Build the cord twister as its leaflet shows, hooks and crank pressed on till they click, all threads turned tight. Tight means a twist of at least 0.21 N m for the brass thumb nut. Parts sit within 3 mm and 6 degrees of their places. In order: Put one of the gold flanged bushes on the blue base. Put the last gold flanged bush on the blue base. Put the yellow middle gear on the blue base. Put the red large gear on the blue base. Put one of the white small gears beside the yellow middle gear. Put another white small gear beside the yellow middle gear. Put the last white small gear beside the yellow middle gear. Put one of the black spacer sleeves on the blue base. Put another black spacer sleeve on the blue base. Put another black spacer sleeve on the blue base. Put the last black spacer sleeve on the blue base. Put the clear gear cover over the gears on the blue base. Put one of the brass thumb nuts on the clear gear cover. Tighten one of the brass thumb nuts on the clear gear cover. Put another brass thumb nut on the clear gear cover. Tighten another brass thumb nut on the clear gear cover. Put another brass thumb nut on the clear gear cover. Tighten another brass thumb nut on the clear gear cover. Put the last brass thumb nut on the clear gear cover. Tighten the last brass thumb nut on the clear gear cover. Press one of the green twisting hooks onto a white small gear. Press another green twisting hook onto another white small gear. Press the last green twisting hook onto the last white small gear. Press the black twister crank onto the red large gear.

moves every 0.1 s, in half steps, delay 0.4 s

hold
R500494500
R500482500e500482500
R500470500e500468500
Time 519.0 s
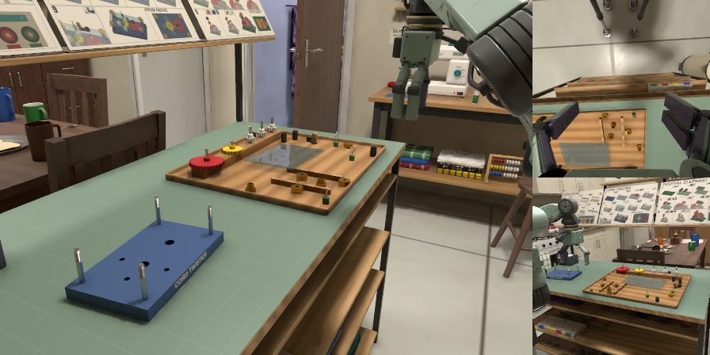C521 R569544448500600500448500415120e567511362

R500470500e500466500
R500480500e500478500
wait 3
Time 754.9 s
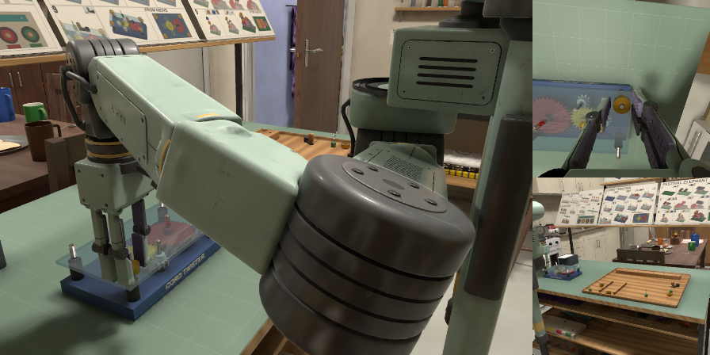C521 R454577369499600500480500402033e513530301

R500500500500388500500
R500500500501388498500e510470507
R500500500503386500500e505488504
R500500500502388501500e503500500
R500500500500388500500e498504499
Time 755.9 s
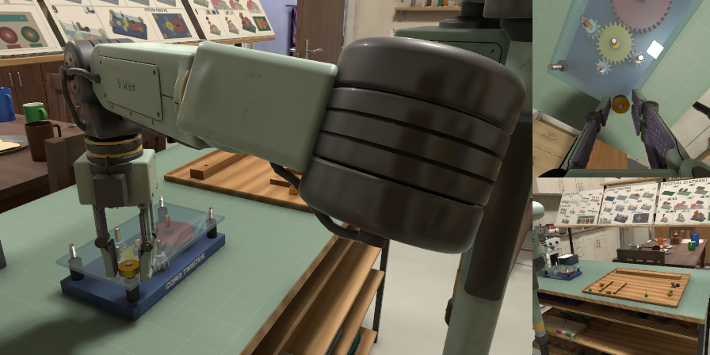C521 R454577368499600500596501528033e517517304

R501500498501390498500e500502500
R500500500501388498500e498504499
R500500500500388500500e498502499
R500500500500388500500e500500500
R502500501500388500500e501502498
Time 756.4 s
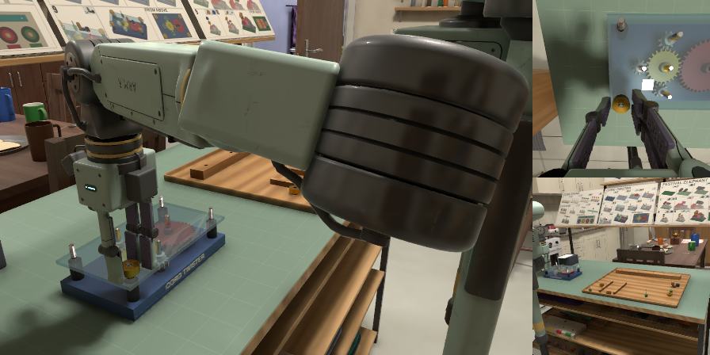C521 R454577368500600500516500599033e518517304

R500500500500386500500e501500498
R500500500500390500500e501500498
R500500500502390501500e504500498
R500500500503388500500e501504498
R500500500501388498500
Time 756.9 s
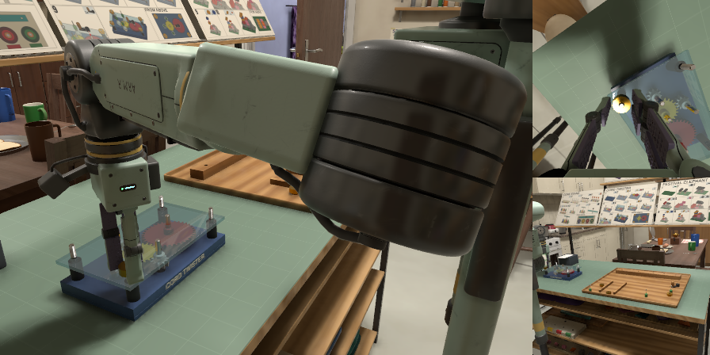C521 R454577368499600500430500571033e518518303

R502500501501390498500
R502498501500412500500e510464513
R500500500500458500500
hold
hold
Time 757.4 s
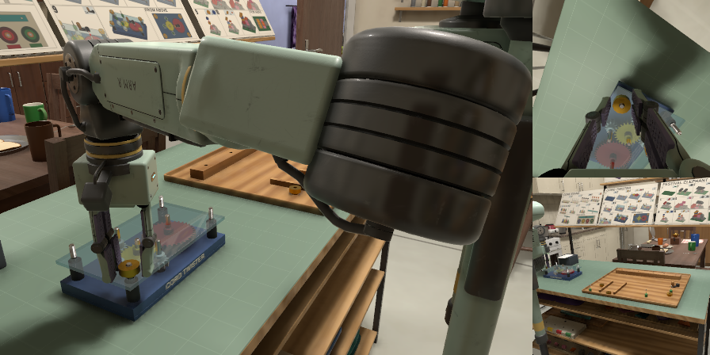C521 R454577368499600500403500477033e519513305

R500498500500500500500
hold
R500500500500500500489
hold
hold
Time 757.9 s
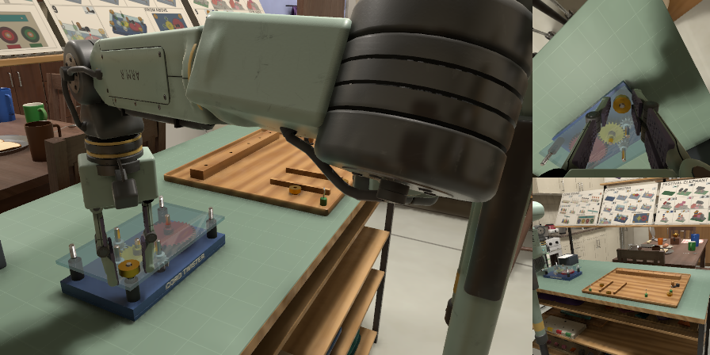C521 R454577368499600500409500459033e519512305

hold
hold
hold
R502500501500524500500
R502500501500568500500
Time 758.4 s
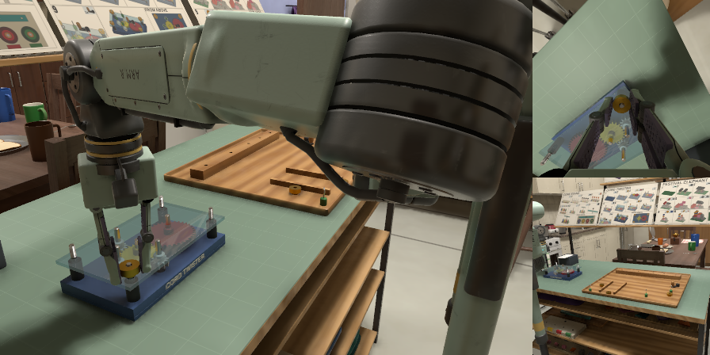C521 R454577368499600500409500459026e519512305

R500500500500602500500
R500500500500610500500
R500500500499612502500
R500500500499612502500e482552491
R500500500500612500500
R500500500500610500500
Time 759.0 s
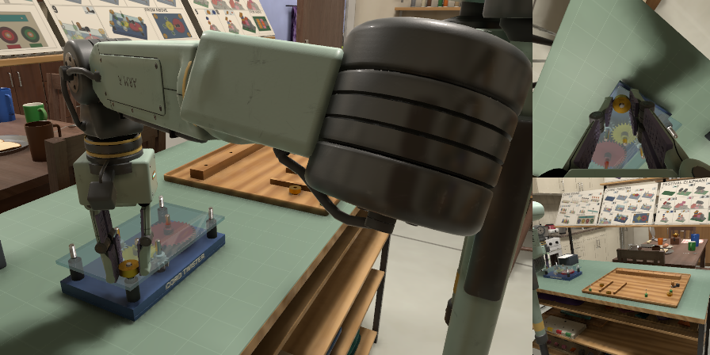C521 R454577368500600500401500511026e517519303

R500500500500610500500
R500500500500610500500e497506500
R499500502500612500500
R499500502500612500500e502492501
R500500503500612500500e502492501
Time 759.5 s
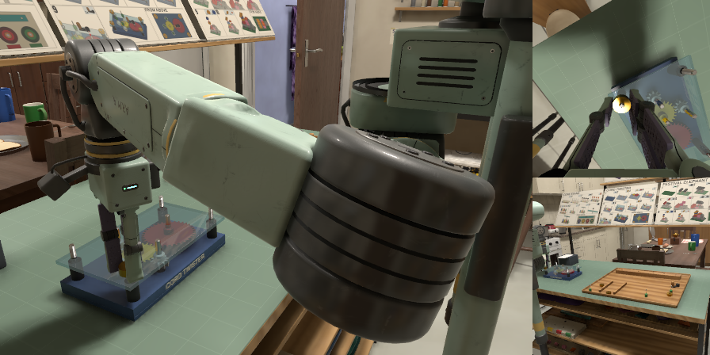C521 R454577368499600500467500594025e513531301

R500500503499610502500e500498500
R500500503499612502500e500498500
R500500503500612500500
R500500503500614500500e499498502
R500500503500612500500e500498500
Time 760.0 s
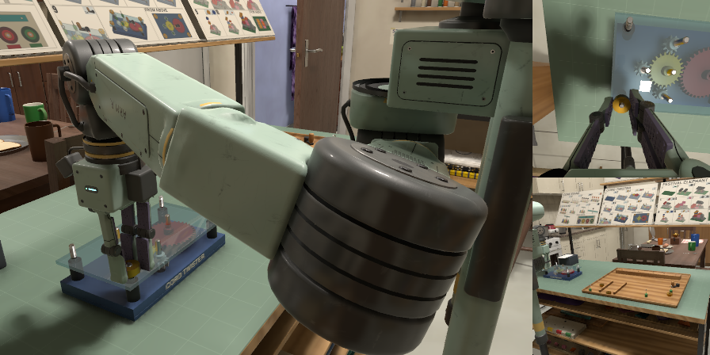C521 R454577368499600500555500583025e513530301

R502500501500612500500e500500500
R502500501500610500500e503496500
R503500502499610502500
R503500502499612502500e502494501
R502500501500610500500
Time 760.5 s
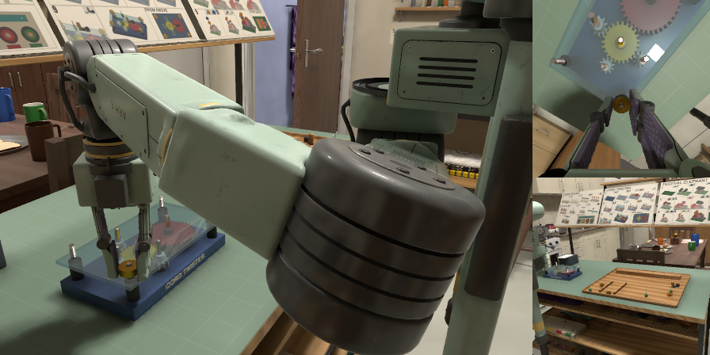C521 R454577368499600500600501495026e513531301

R502500501498612499500e497502500
R502500501498612499500e500496500
R502500501498612499500
R502500501500612500500
R503500500500612500500e490532500
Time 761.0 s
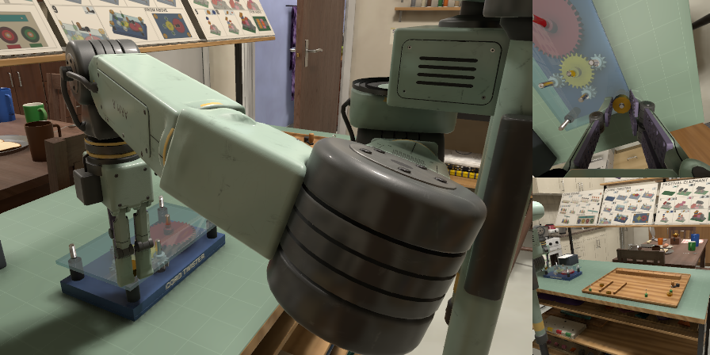C521 R454577368499600500548501412026e513531301

R503500500500586500510
R502500501500544500508
hold
hold
R500500500500474500500
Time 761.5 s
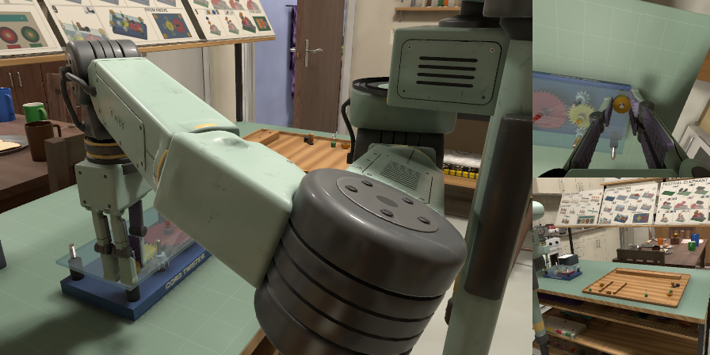C521 R454577368499600500451500413026e511536301

R500500500500430500500
R498500499500400500500
R498500499500388500500
R500498500501390498500
R500500500503388500500
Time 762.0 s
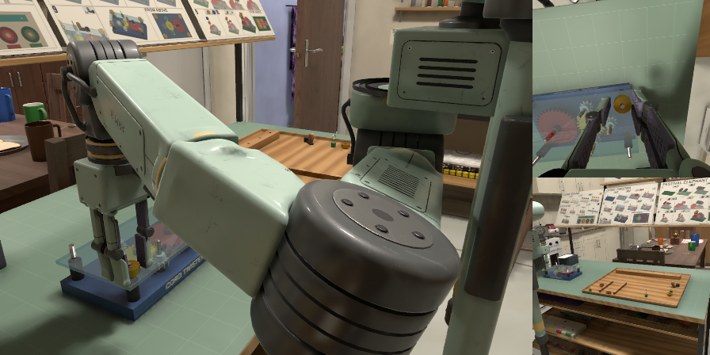C521 R454577369499600500453500412034e512535301

R498500499502390501500e516458505
R500500500500390500500
R500500500500390500500
R500500500502388501500
R500498500503390500500e508486503
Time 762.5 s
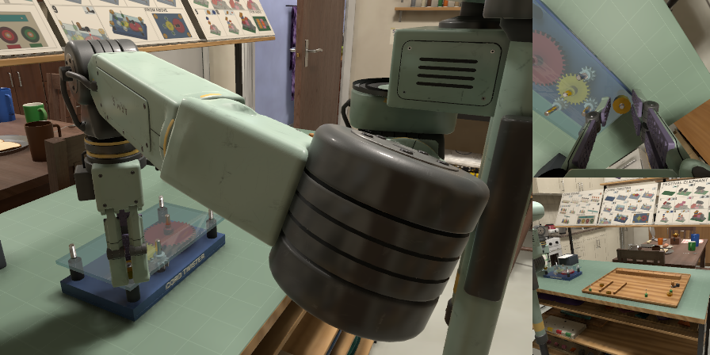C521 R454577368499600500560501420034e515525302

R498498499503388500500e503492502
R498500499500386500500e498504499
R501500498500390500500e502498501
R500500500500388500500e500506497
R500500500500388500500e500498500
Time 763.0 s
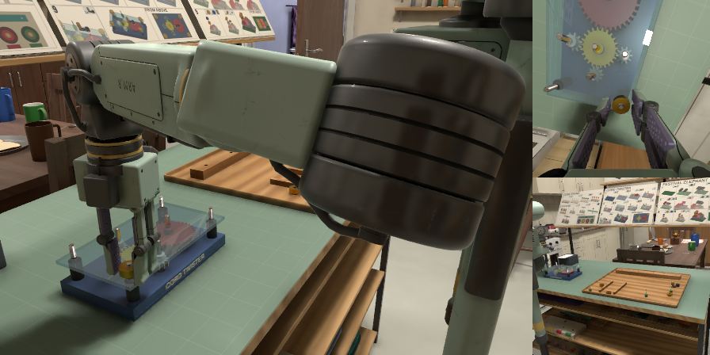C521 R454577368499600501600501510034e518517304

R500500500502388501500e500508497
R501500498502390501500e502500501
R501500498501390498500e498504499
R500500500501390498500e502494501
R499500502500390500500e498504499
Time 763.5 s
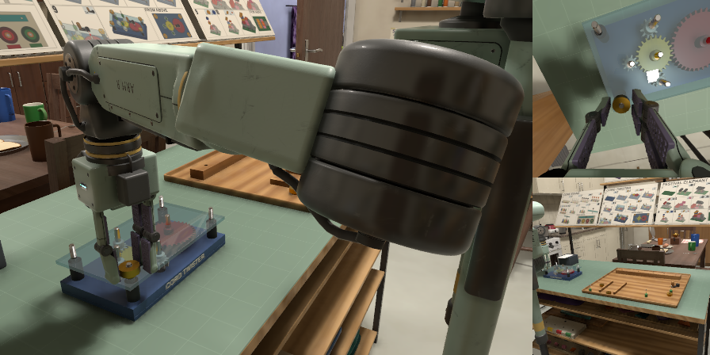C521 R454577368499600500552501585034e517518303

R502500501500390500500
R502500501500388500500e501500498
R501500498500388500500e503496500
R500500500503386500500e500508497
R500500500500386500500e500498500
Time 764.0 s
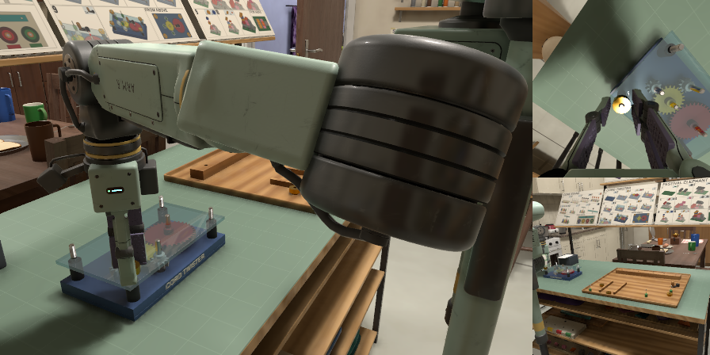C521 R454577368499600500455500589034e518517304

R500500500500388500500
R499500502500390500500e508470509
R500500500501414498500e500500500
R500500500501458498500
R500500500500488500500
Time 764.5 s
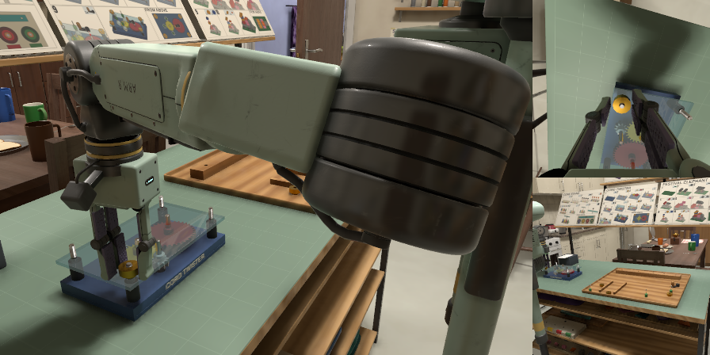C521 R454577368499600500400499506034e518515304

hold
hold
R500500500500500500488
hold
R500500500
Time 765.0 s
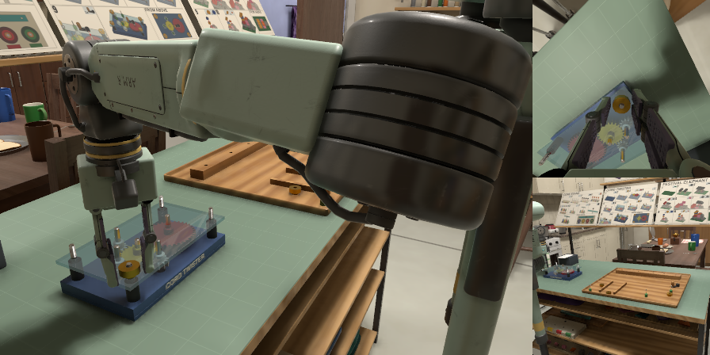C521 R454577368500600500409500458034e518515304

hold
hold
hold
R500500500500526500500
R500500500500568500500
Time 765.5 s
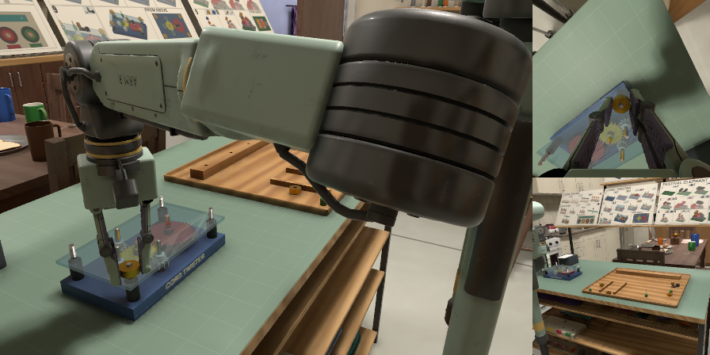C521 R454577368499600500409499458026e518514304

R501500498500600500500e487548487
R501500498500610500500
R501500498500612500500
R500500500500612500500
R500500500500612500500
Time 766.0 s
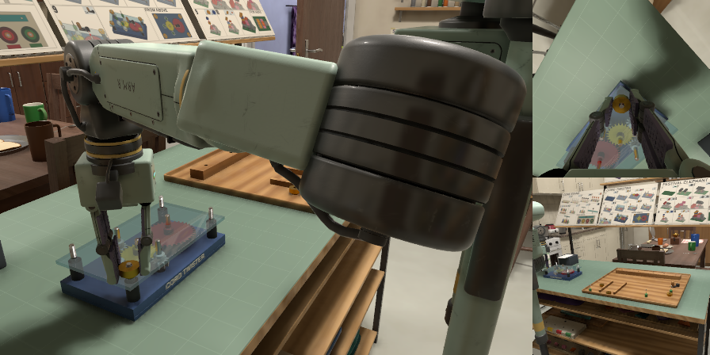C521 R454577368499600500400499499026e517520303

R500500500500610500500e490528497
R500500500499610502500e498508499
R500500500499614502500e497506500
R500500500500614500500e502494501
R498500499498612499500
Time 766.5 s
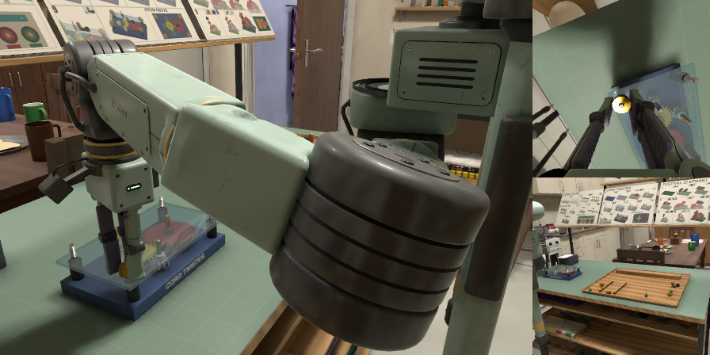C521 R454577368500600500456499590025e513530301

R500500500499610502500e502494501
R500500500499610502500e502494501
R499500502500612500500
R499500502498612499500e497498500
R499500502500612500500
